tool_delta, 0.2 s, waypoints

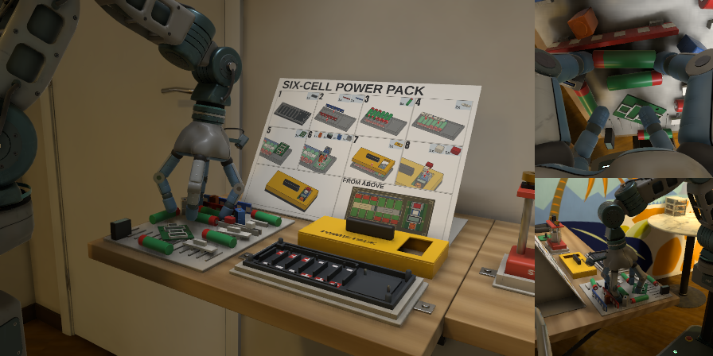R -129 261 816, -14 98 -16, 6 -15 -99, 77, tips 0 -56 157, 55 0 157, 0 41 156, -41 0 156. Base. Camera 1095, 0 24 97, 100 -2 0

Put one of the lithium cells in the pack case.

R497503480501500501499t500506500i491500499m500506501r494500501 B500500500
